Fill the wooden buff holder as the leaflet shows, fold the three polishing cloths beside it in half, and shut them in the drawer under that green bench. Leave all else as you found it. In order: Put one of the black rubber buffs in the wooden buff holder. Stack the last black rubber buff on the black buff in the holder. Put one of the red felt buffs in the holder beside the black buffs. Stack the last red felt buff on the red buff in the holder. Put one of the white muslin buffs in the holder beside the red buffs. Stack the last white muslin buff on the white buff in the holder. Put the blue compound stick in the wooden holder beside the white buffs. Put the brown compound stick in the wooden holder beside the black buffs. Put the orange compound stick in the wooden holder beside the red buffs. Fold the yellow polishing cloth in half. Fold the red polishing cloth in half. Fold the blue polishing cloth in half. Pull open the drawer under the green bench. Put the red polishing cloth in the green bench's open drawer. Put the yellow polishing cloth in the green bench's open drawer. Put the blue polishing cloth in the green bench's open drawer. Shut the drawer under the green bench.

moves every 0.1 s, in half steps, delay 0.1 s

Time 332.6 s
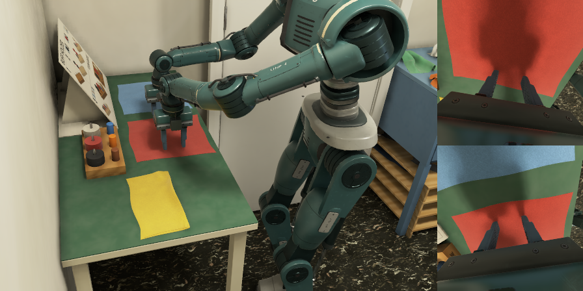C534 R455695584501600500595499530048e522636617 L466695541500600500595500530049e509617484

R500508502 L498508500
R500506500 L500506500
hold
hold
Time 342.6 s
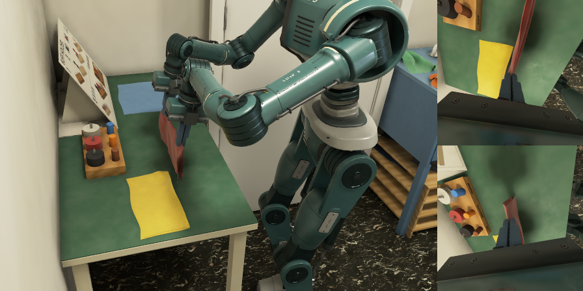C534 R462666543478597493593523529002e518639602 L475666500478597493593523529002e512605434

R510500435497500508500 L514500435497500508500
R512500435497500506500 L512500437499500506500
R514500435500500504500 L512502437499500506500
R514502435500500504500 L512502435
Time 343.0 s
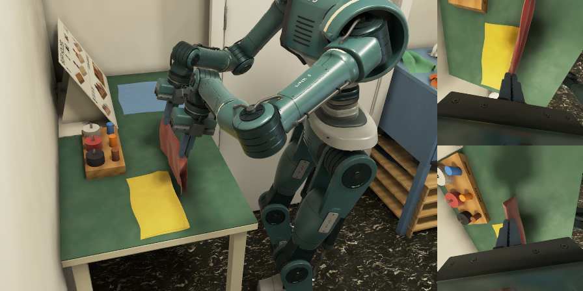C534 R464666529474596492592528529002e516640592 L477666487473596492592528529002e520603422

R514504435 L514502435498500502500
R512502437498500504500 L514504437498500502500
R511502445 L511504445
R510504453500498502500e505502460 L508504453500500502500
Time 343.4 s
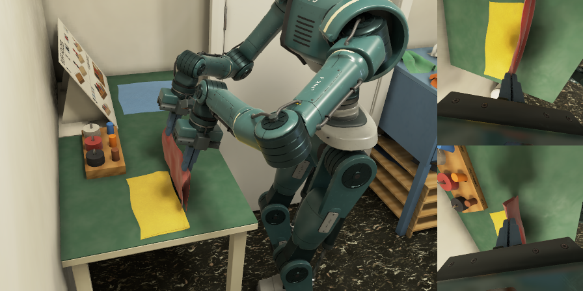C534 R467667516472595491591530528002e516640583 L480667473472596491591529528002e529601413

R509502463 L506502465
R508502471500500502500 L508502471500500502500
R504500480 L504502480
R502502486 L502502486
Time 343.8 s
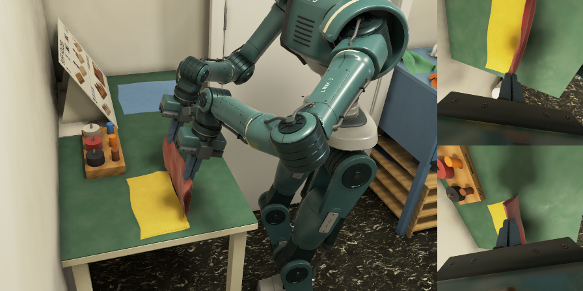C534 R468667509471595491591531529002e516640577 L482667467471595491591531528002e534599408

L501500494
R500500498
hold
hold
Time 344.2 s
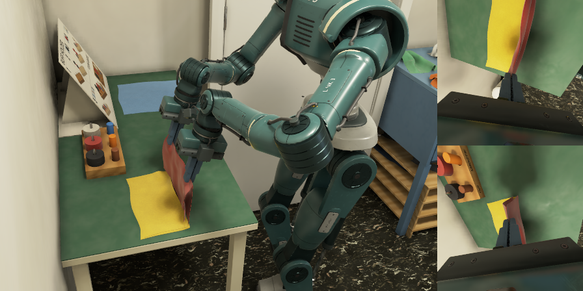C534 R469667508471595491591531529002e516640576 L482668466471595491591531528002e535599408

hold
hold
hold
R502502502 L502502500
R506506503 L506504501
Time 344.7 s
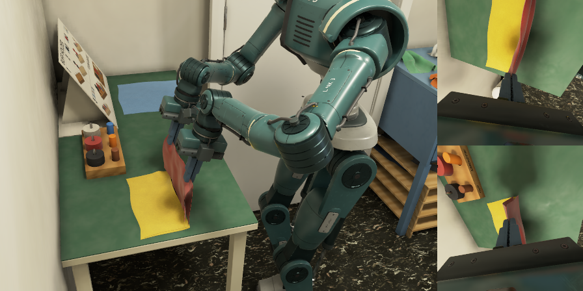C534 R469667508471595491591531529002e516640576 L482668466471595491591531528002e535599408

R510508503 L510508501
R512510503 L512512503
R515514506 L516514504
R517518506 L517516506500498502500
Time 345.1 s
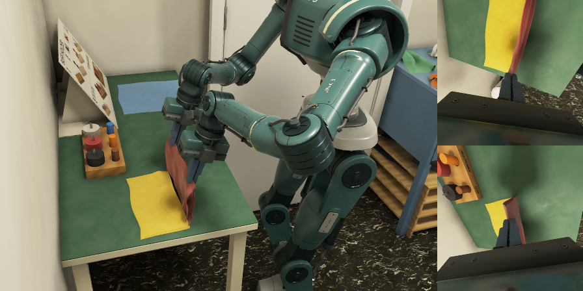C534 R471669509471595491591531529002e518641578 L484670466471595491591531528002e536600408

R521520509 L521520507
R523522509 L523522507
R523522509 L525522507
R525522507 L525522507
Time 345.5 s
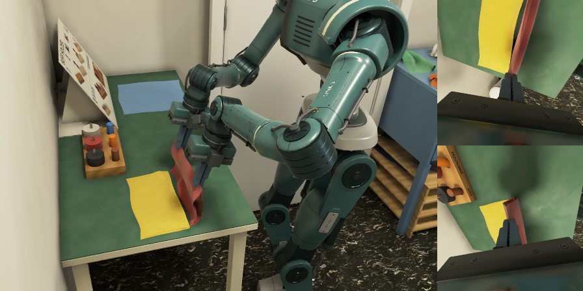C534 R475674511471595491591531529002e522644581 L489674468470595491590531529002e537603408

R527524509 L527522507
R525524509 L525522507
R525522509 L525522507
R525522507 L525524507
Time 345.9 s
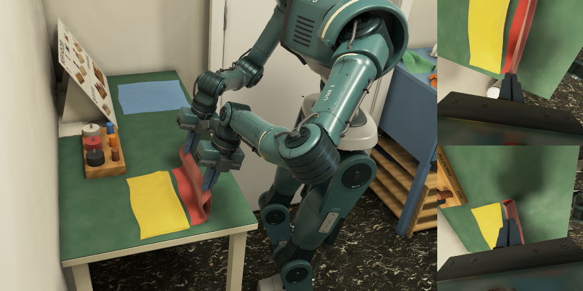C534 R481679512470595491591531529002e526646584 L494679469470595491590531529002e539606408

R525524507 L525524507
R525524509 L525522509e500508504
R525522509 L527522509
R527522509 L525522507
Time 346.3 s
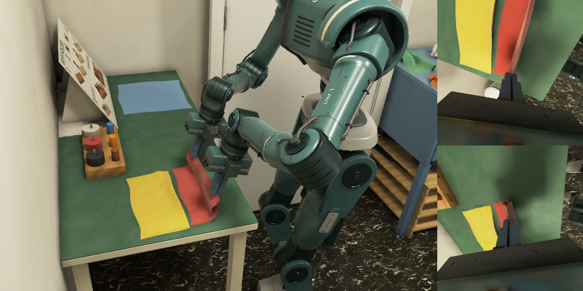C534 R486684514471595491591531529002e531648587 L499684471470595491590532529002e539608409

R525522509 L527522507
R525522509 L525520509
R525522507 L527522509
R527522507 L525522507
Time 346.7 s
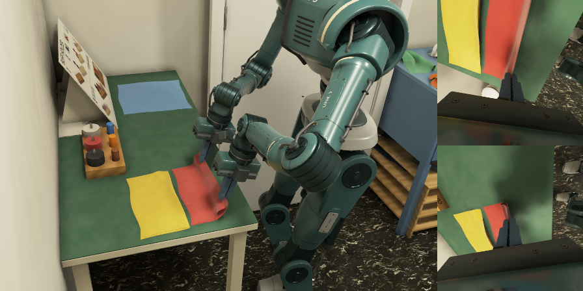C534 R492688516471595491591531529002e535649590 L505688473470595491590532529002e541612410

R523518507 L521518507
R519516506 L517514506
R513512506 L516512504
R512510503 L512510503
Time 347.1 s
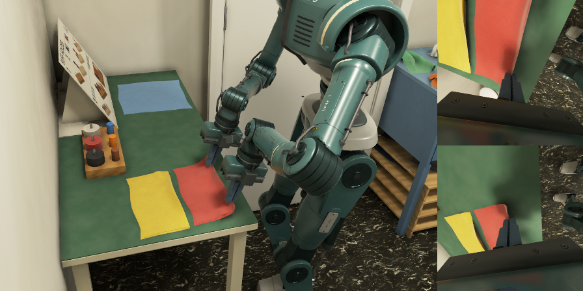C534 R497692517471595491591531529002e538650593 L510692475470595491590531529002e542614411

R510508503 L510508503
R506506503 L506506501
L502502500
R500500500
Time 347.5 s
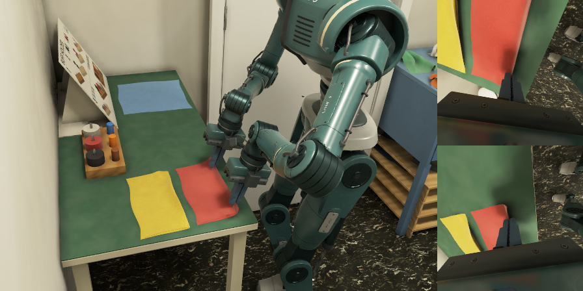C534 R498694518471595491591531529002e539651593 L511694475470595491590531529002e542615412

hold
hold
R500500500500500500516 L500500500500500500516
hold
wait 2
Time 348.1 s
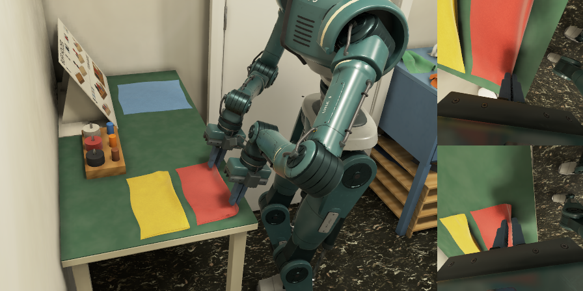C534 R498694518471595491591531529018e539651593 L511694475470595491591531529002e542615412

hold
hold
hold
hold
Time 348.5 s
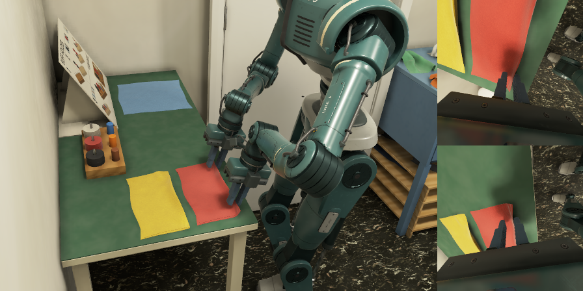C534 R498694518471595491591531529018e539651593 L511694475470595491590531529018e542615412

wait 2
R502492500 L500498500
R504482500500500496500 L502494500500500498500
R508472503501500494500 L502492500
R507466507503500494505 L502490500500500498500
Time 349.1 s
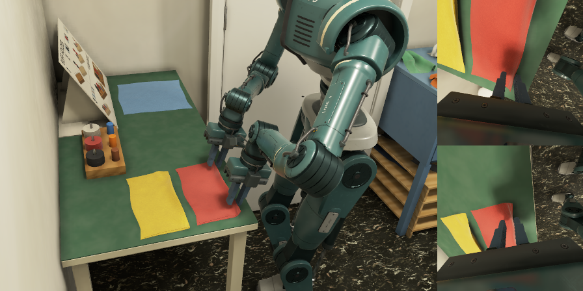C534 R499691518472596491591529529018e538650593 L512693475471595491591531529018e542615411

R500462516503500490500 L504488500500500498500
R486464529503500488512 L504486502500500496500
R468476547503502488500 L506482503500500496500
R455488557503502488509 L506480503500500496500
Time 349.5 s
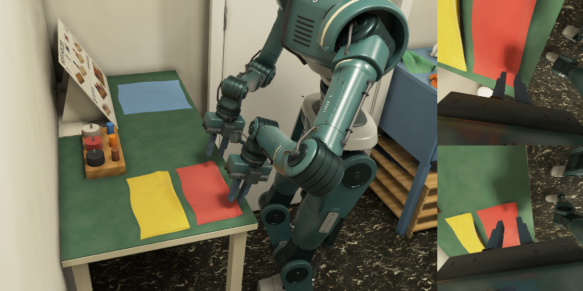C534 R498683523479597493593522529031e535649595 L512690475473596491591529529018e542614411

R451494558503500488500 L504480502501500494500
R448494560503500490509 L500480502503500494503
R448494560503500490500 L496480503503500494500
R450494560503500490509 L491484507503502494506
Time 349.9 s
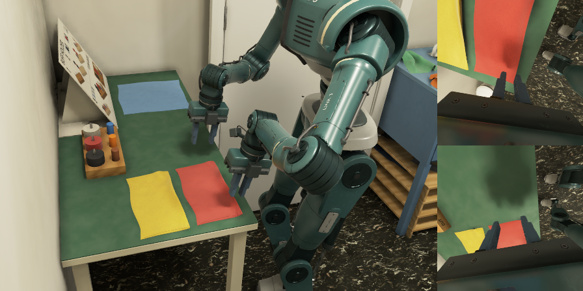C534 R487682536487599495595514529049e530645602 L513686476476597492592525529021e541611410

R450494560503500488500 L487486508501502492500
R448494560503500488509 L483490508501500492503
R450494560503500490500 L483494508503500494500
R452494561503500492506 L483496510503500494500
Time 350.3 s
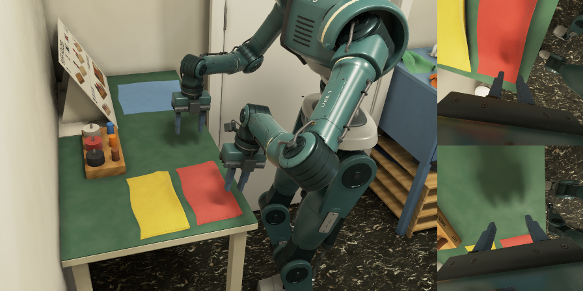C534 R476681548495600498595505530067e524641608 L510683478481598494594520529027e538610411

R456496565503500492500e485482520 L481496510501500494500
R457498569 L481496508501500494505
R463500570 L481498506503500494500
R465502572502500500505 L481498508503500494503
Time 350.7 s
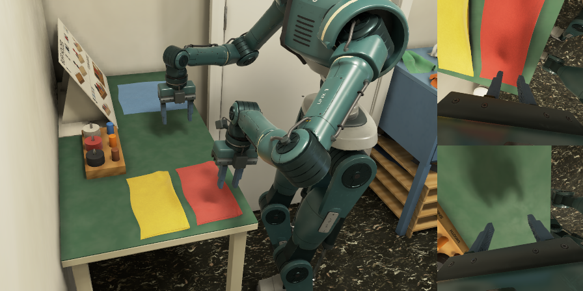C534 R467680563500600499595500530072e522637614 L506682479486599495594515529032e535610413

R467502573 L481496510
R467504573500502500504 L481496508500500496503
R469504573 L481498508503500494500
R469504573 L481498508503500494503
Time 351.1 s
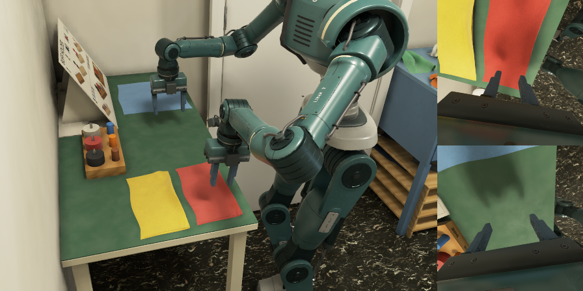C534 R459681579500600500596500529081e522633621 L502682481489599496595511530038e532610415

R469502573 L481496508501500494500
R469502573500500502506 L483496508501500494503
R469502575 L483496508503500494500
R469506573 L481496508503500494500
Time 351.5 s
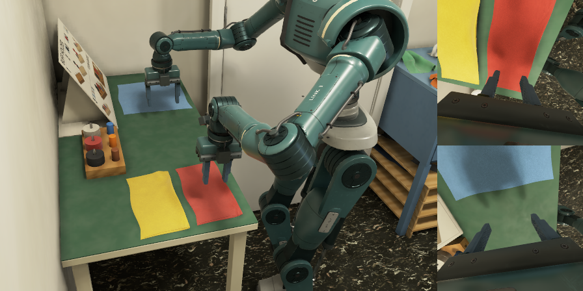C534 R453682594500600500596500530087e521629626 L498681483494600498595507530044e529609417

R470512569 L479496508503500494500
R472522563 L481498508500500496504
R481536542 L485498506500500496500
R492546517500500500503 L487498506500500496500
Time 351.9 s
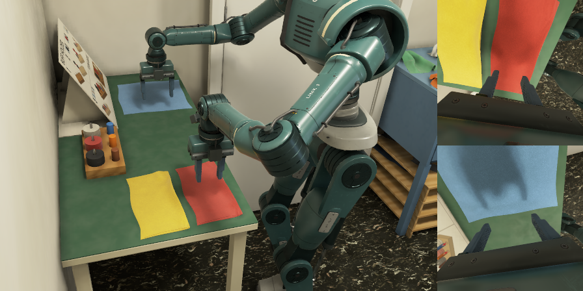C534 R447685609500600500596500529087e519626627 L494680484498600499595503530048e526609419

R498544504 L487498505
R500536502 L492498503502500498500
R500526500 L494500501
R500518498 L496500502500500498503
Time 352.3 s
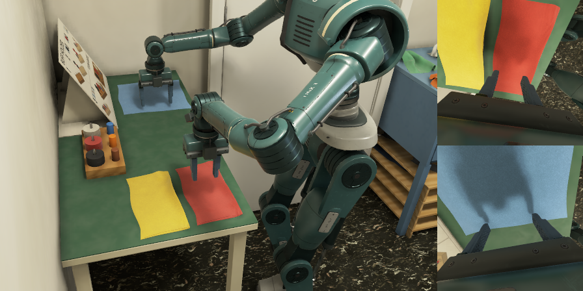C534 R446694610500600500596500530090e519628624 L492680485500600500595500530048e525609420

hold
hold
hold
hold
hold
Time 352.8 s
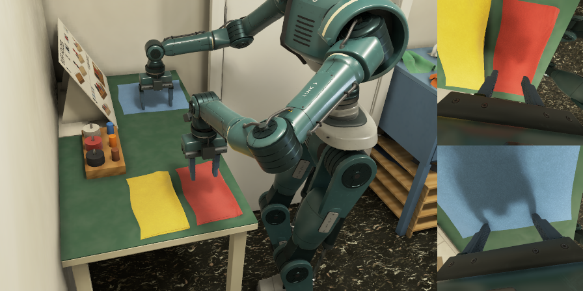C534 R446695610500600500596500530090e519628624 L491680486500600500595500530051e525609421

R500502500
R500504500
R500504500
R500504500
R500506500
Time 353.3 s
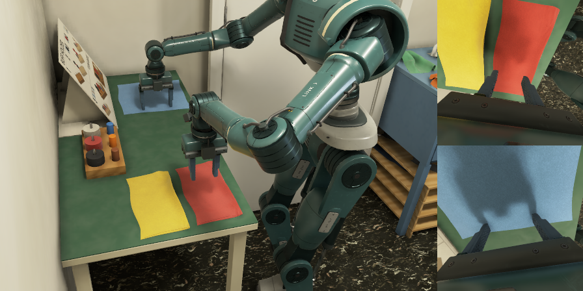C534 R446696610500600500596500530090e519628624 L491680486500600500595500530051e525609421

R500506500
R500506500
R500504500
R500506498
R503506494
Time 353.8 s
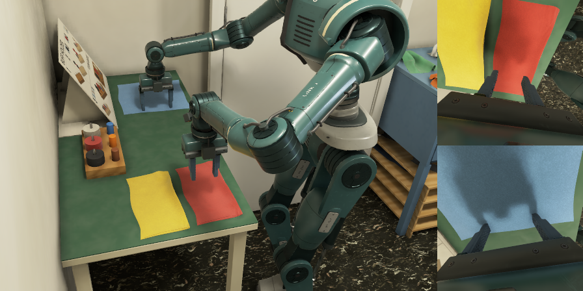C534 R446697610500600500596500530090e518628623 L491680486500600500595500530051e525609421

R503506488
R506506483
R509506475
R510506471
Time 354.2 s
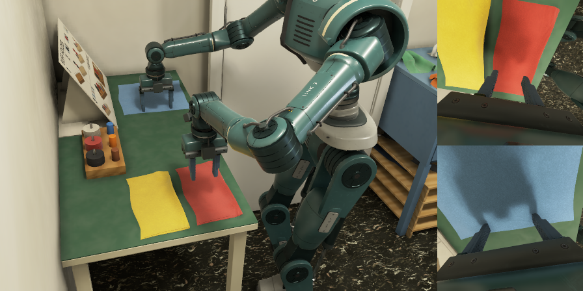C534 R447697607500600500596500530090e519629623 L491680486500600500595500530051e525609421

R510506467
R512506465
R513506461
R513506463
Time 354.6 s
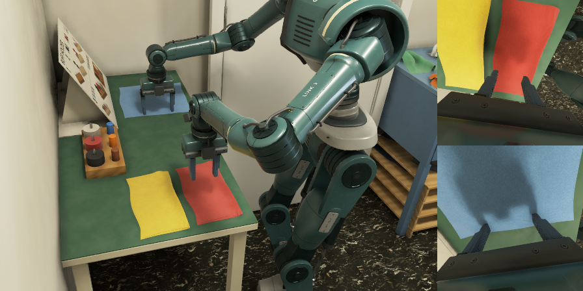C534 R449697601500600500595500530090e520631622 L491680486500600500595500530051e525609421

R513506463
R513506463
R513506463
R512506465
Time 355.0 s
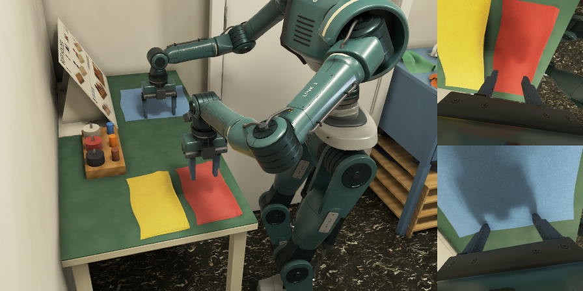C534 R451697594500600500596500530090e520632620 L491680486500600500595500530051e525609421

R512506469
R509506473
R507506479
hold
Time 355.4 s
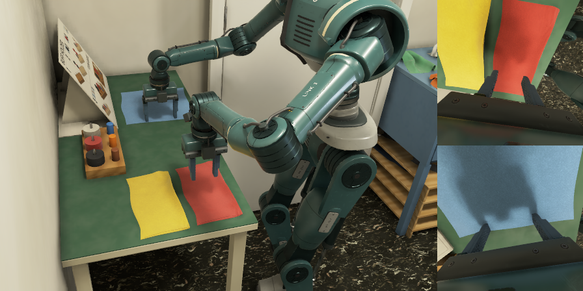C534 R452697590500600500596500530090e521633619 L491680486500600500595500530051e525609421

hold
hold
R505506493
R505506489
R506506483
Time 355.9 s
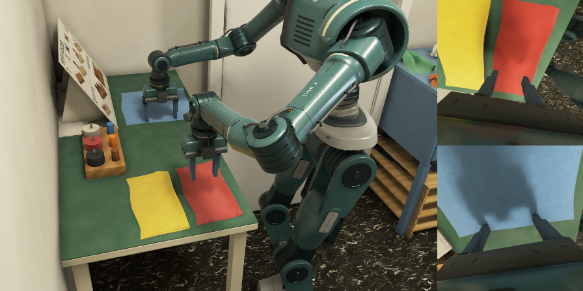C534 R452697589500600500595500530090e521633619 L491680486500600500595500530051e525609421

R509506475
R512506469
R512506465
R513506459
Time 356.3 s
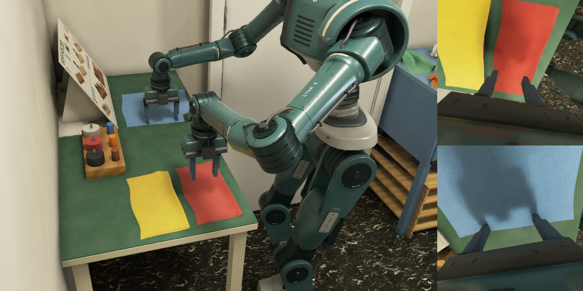C534 R454697585500600500596500530090e521635617 L491680486500600500595500530051e525609421

R516504454
R516506452
R516506452
R518506448
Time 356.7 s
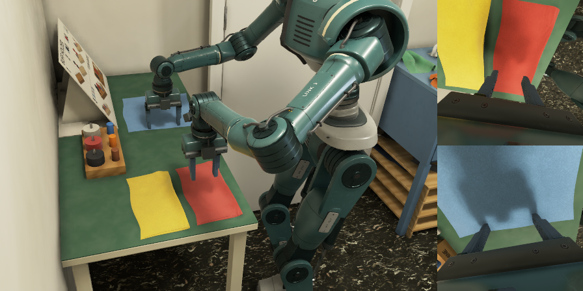C534 R456697577500600500596500529090e521636613 L491680486500600500595500530051e525609421

R518504448
R516506450
R516506452
R518506450
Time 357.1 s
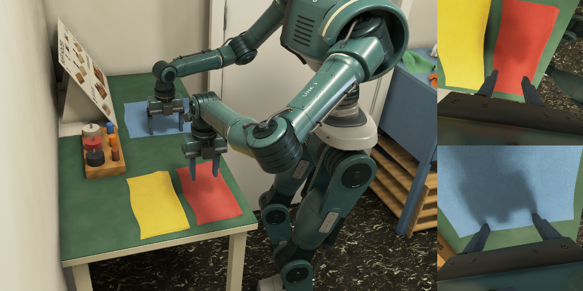C534 R459697567500600500596500529090e521638609 L491680486500600500595500530051e525609421

R518504450
R518504450
R516504450
R516504450
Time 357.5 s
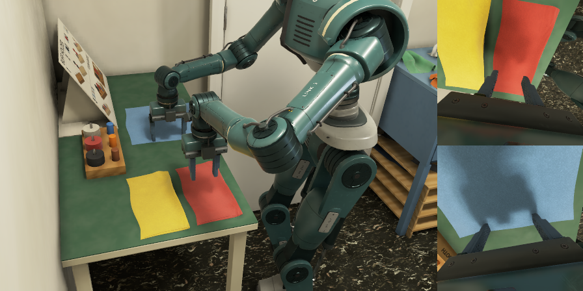C534 R462697557500600500596500529090e520640604 L491680486500600500595500530051e525609421

R516504452
R516504452
R516504452500500500500
R518504450
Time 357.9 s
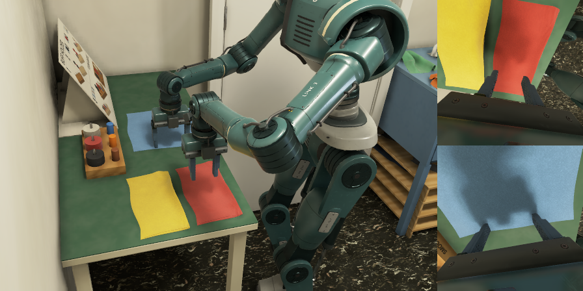C534 R465697548499600500596500529090e520641598 L491680486500600500595500530051e525609421

R518504450
R516504454
R513504461
R512504467
